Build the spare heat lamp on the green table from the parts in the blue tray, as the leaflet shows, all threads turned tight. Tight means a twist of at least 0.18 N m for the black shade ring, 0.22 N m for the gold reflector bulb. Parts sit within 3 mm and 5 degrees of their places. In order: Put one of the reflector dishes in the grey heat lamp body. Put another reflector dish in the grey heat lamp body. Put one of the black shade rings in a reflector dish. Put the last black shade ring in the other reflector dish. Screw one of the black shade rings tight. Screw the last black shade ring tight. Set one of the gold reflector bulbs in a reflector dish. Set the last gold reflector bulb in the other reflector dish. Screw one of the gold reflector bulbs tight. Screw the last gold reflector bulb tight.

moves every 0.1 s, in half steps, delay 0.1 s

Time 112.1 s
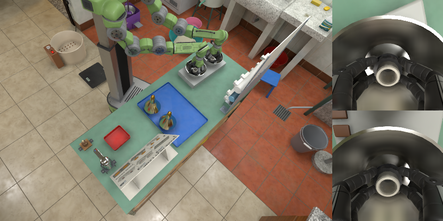C562 R588821512500600500566500425036t519475646i518526646m482527646r482474646e511750502 L626820544501600500596499529036t519526646i518474646m482474646r482527646e551763566

L496496500502524500500
L496496500502524500500
L496496500500526500500
L496496500500526500500
L498496500500524500500
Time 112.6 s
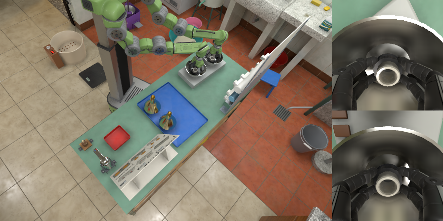C562 R588821511500600500566500425036t519475646i518526646m482527646r482474646e511750502 L626821544501600500600499506036t519526646i518474646m482473646r482528646e551763566

L496496500500524500500
L496496500500524498500
R496496500 L496496498500524498500
L496496498500524500500
L498496500500524500500
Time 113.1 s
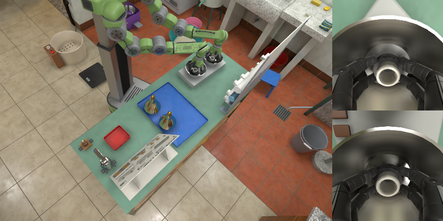C562 R588820511500600499566500425036t519475646i518526646m482527646r482474646e511750502 L626821544501600500599499484036t519526646i518474646m482473646r482528646e551764566

L496496500500526500500
L496496500500526500500
L496496500500524500500
L496496500500524498500
L496496500500524498500
